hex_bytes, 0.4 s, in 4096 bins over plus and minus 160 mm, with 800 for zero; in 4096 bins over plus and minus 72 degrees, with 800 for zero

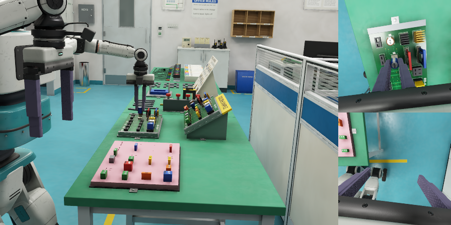R -250 219 774, 0 100 0, -19 0 -98, 128. L -129 401 1724, 0 100 0, 100 0 -4, 20. Base. Camera 1280, 1 24 97, 100 -3 0

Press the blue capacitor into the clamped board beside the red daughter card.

80080080080080080000080680186D800800800FF8800800800
